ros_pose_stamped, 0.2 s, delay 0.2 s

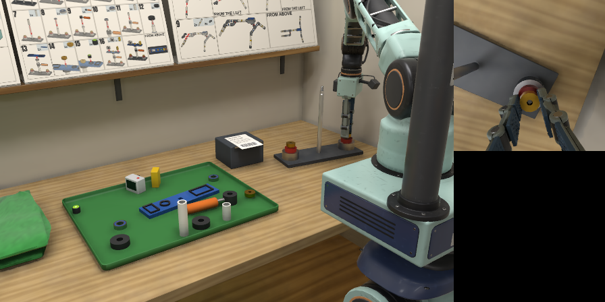R 548 -378 78, 1 0 -100, 49 -87 0, 27. Base. Camera -451 705 568, 79 -49 -36, -53 -85 -2
pose: {position: {x: 0.5484, y: -0.3778, z: 0.0781}, orientation: {x: 0.967, y: 0.254, z: 0.003, w: 0.001}}
gripper: {position: 0.0270}
base: {forward: 0.0000, left: 0.0000, turn_left: 0.000}

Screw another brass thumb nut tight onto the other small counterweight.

pose: {position: {x: 0.5474, y: -0.3791, z: 0.0781}, orientation: {x: 0.981, y: -0.192, z: 0.003, w: 0.002}}
gripper: {position: 0.0013}
